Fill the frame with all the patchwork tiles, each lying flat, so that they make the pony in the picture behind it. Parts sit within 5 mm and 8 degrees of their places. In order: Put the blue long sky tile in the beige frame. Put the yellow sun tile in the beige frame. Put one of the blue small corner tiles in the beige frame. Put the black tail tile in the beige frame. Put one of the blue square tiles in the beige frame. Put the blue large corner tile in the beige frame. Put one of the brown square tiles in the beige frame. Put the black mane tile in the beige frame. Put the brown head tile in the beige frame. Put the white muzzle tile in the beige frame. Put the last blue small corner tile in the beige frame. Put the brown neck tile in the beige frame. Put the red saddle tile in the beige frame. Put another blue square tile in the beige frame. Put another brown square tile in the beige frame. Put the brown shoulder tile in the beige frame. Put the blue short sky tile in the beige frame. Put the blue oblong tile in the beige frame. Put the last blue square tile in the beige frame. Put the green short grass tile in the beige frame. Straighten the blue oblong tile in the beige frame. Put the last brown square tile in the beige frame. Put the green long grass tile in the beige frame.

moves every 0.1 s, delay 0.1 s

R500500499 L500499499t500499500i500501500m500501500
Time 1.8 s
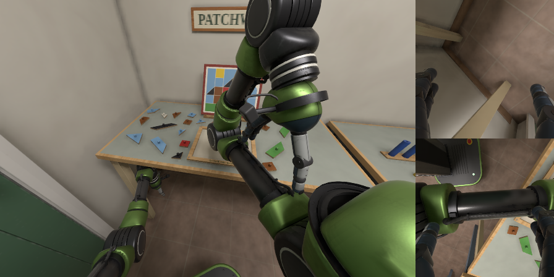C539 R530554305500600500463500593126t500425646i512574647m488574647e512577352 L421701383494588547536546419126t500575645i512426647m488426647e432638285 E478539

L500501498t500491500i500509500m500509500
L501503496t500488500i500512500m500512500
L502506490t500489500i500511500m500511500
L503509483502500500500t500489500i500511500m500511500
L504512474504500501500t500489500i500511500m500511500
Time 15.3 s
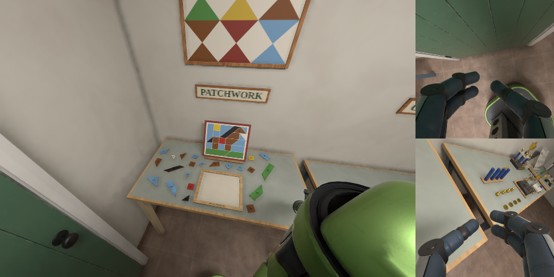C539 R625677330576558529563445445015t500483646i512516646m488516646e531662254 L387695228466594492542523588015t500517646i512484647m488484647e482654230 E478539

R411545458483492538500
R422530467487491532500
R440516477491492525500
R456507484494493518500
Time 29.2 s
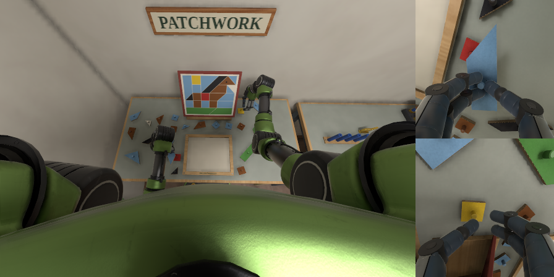C568 R562704389487596475525478406015t500483646i512516646m488516646e560642302 L442702312511599503403511478000t500508645i512488647m488494646e439654230 E498569

L570505530500534498500
L556509524500527498500
L537514515500518498500
L519516508501510499500
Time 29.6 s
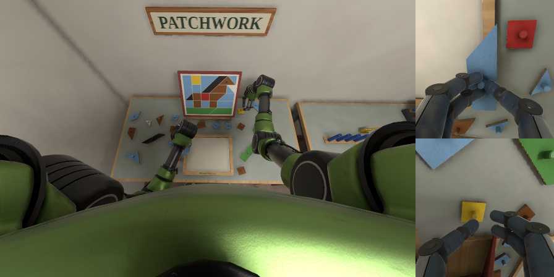C568 R561704389487596475525478406015t500483646i512516646m488516646e560642301 L466704322511599498402511517000t500508645i512488647m488495645e439656243 E498569

L507515502
L502510500
R499499499 Lt500498499i500505498m500499500
hold
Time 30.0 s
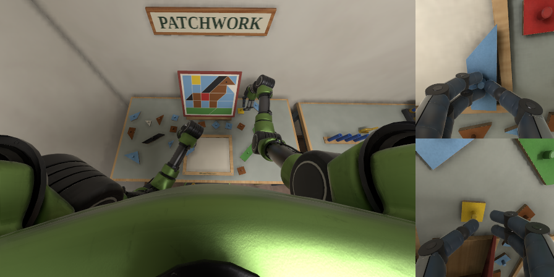C568 R561704389487596475525478406015t500483646i512516646m488516646e560642301 L470708324511599497404512526000t500508645i512488647m488495645e440656245 E498569

hold
hold
R498500500 L499500500500498500500
R495501501 L499500500499496500500
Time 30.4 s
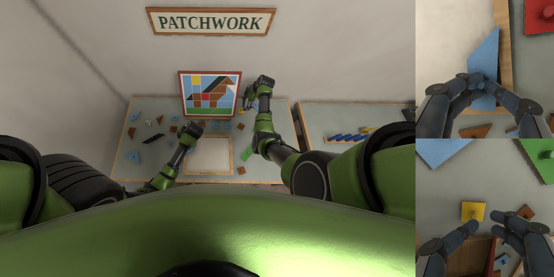C568 R561704389487596475525478406015t500483646i512516646m488516646e560642301 L471709324512599497404512526000t500508645i512489647m488494645e440656245 E498569

R492503502 L498500500499493501500
R490505504 L498500500498492501500
R489509504 L498501500499493501500
R490513504 L499502500499495501500
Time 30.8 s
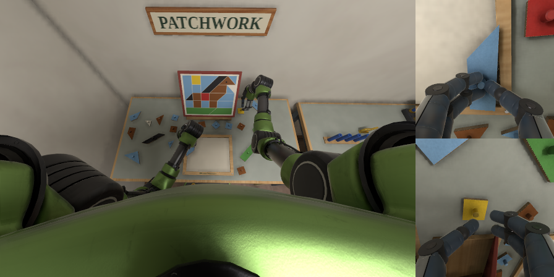C568 R559705390487596474525478406015t500483646i512516646m488516646e559642302 L470709325511599497403512520000t500508645i512489647m488494645e441656247 E498569

R493518502 L499504499
R496520501t500504500i500497501m500497501 L500505499
R498518499t500505500i500496501m500496501 L499506500
R499513499t500505500i500496500m500496500 L498505501
